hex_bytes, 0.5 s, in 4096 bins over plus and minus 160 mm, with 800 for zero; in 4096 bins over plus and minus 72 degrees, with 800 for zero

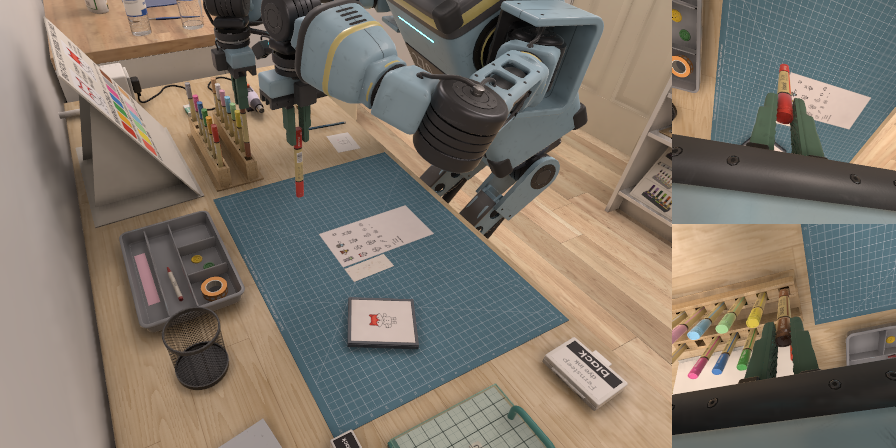R -199 453 935, 0 100 0, 46 0 -89, 15. L -65 424 738, 0 100 0, 85 0 53, 15. Base. Camera 652, 1 65 76, 100 -1 0

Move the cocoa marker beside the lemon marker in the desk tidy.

7F48019AB800800800FFF800800800800800800FF5800800800
